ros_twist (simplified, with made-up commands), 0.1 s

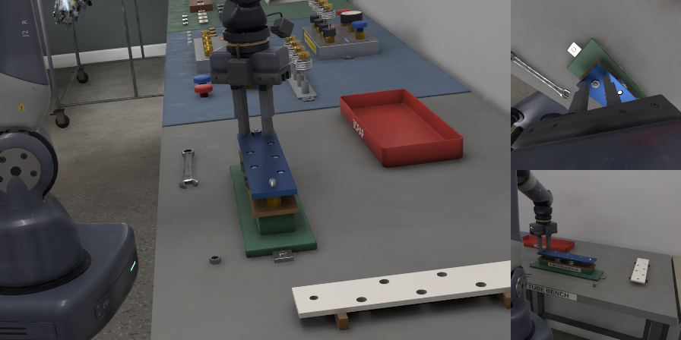R 375 169 86, 0 0 -100, 97 -24 0, 28. Base. Camera 620 -1034 454, -19 92 -34, 98 17 -9

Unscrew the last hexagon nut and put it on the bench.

twist: {linear: {x: 0.000, y: 0.008, z: -0.002}, angular: {x: 0.00, y: 0.00, z: 0.00}}
gripper: {position: 0.021}
cmd_vel: {linear: {x: 0.000, y: 0.000}, angular: {z: 0.00}}
